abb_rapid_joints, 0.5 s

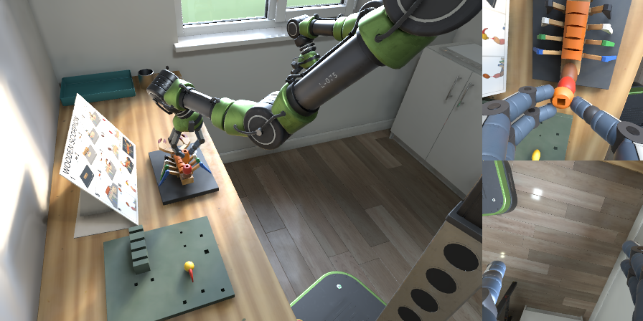R joints 4 50 25 -3 -116 -4, 646 -266 207, 0 0 -100, 100 0 0, 126, tips 0 -75 146, 12 74 147, -12 74 147. L joints 14 30 60 28 -106 62, 614 324 183, 4 14 -99, -29 -95 -14, 15, tips 0 17 144, 12 -18 146, -12 -14 146. Torso joints 822. Base. Camera -108 712 851, 57 -49 -66, -63 -77 3
T_ROB_R: MoveAbsJ [4.1,50.3,25.4,-2.9,-115.7,-4.4], vmax, fine, tool0;
T_ROB_R: g_MoveTo 126.1;
T_ROB_R: Set_thumb [0.0,-74.9,145.6];
T_ROB_R: Set_index [11.5,73.6,146.7];
T_ROB_R: Set_middle [-11.5,73.6,146.7];
T_ROB_L: MoveAbsJ [14.4,29.5,60.1,27.6,-105.7,62.3], vmax, fine, tool0;
T_ROB_L: g_MoveTo 15.4;
T_ROB_L: Set_thumb [0.0,16.8,144.1];
T_ROB_L: Set_index [11.5,-17.8,146.1];
T_ROB_L: Set_middle [-11.5,-13.6,145.7];
Set_torso [821.5];
Set_base [0.0,0.0,0.0];

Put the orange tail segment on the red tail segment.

T_ROB_R: MoveAbsJ [4.1,50.3,25.6,-2.9,-115.7,-4.4], vmax, fine, tool0;
T_ROB_L: MoveAbsJ [13.9,36.6,46.7,26.2,-106.9,61.7], vmax, fine, tool0;
T_ROB_L: g_MoveTo 0.0;
T_ROB_L: Set_thumb [0.0,6.1,139.9];
T_ROB_L: Set_index [11.5,-5.0,141.2];
T_ROB_L: Set_middle [-11.5,-4.8,141.9];
Set_base [-0.1,0.0,0.0];
